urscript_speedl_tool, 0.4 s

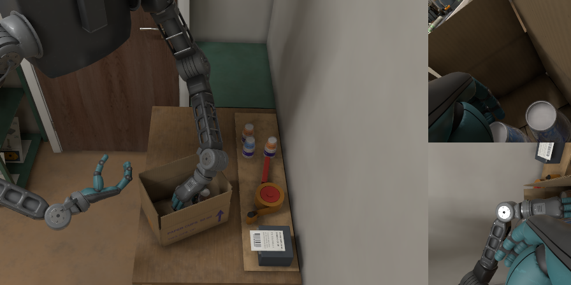R -244 1014 785, 23 -45 86, 88 47 0, 53, tips 15 13 124, 21 81 126, 4 81 125, -12 81 122. L -41 1308 837, 1 100 1, 83 -1 56, 49, tips 15 -15 124, 22 -78 125, 4 -79 125, -13 -78 122. Base. Camera 1398, 3 76 65, 100 -5 0

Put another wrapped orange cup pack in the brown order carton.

speedl(in_tool([0.000, 0.000, 0.000, 0.00, 0.00, 0.00]), a=5) # right
rq_move(115) # right
set_thumb([0.000, 0.000, 0.000]) # right
set_index([0.000, 0.000, 0.000]) # right
set_middle([0.000, 0.000, 0.000]) # right
set_ring([0.000, 0.000, 0.000]) # right
speedl(in_tool([0.005, 0.020, -0.253, 0.00, 0.00, -0.04]), a=5) # left
rq_move(126) # left
set_thumb([0.000, 0.000, 0.000]) # left
set_index([0.000, 0.000, 0.000]) # left
set_middle([0.000, 0.000, 0.000]) # left
set_ring([0.000, 0.000, 0.000]) # left
set_base([0.000, 0.000, 0.000])
